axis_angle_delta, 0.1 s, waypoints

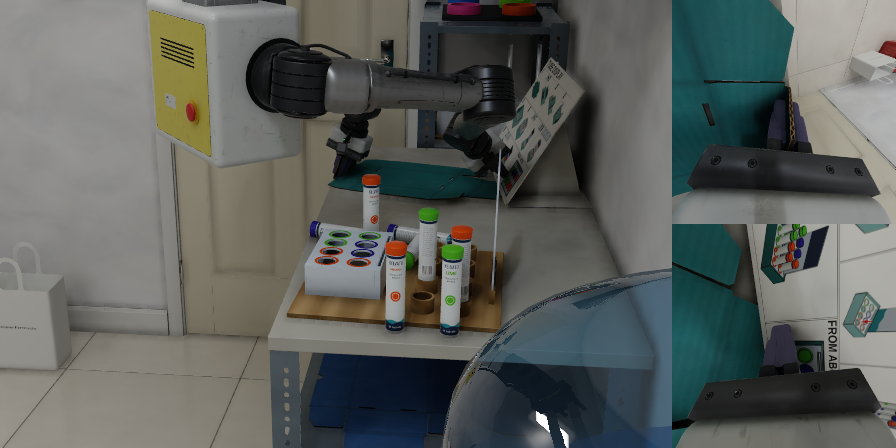R 689 -19 910, 75 8 -66, 64 -37 68, 0. L 430 273 879, -18 28 -94, -52 79 33, 3. Base. Camera -741 -1607 1528, 49 80 -34, 85 -52 0

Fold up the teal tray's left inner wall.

right position: 1.4 -1.1 -0.5; rotation: -0.44 -0.86 -0.26 1.0; gripper: 0.5
left position: -0.5 -0.4 -0.1; rotation: 0.29 0.68 -0.67 1.4; gripper: 0.0
base: 0.0 0.0 0.0
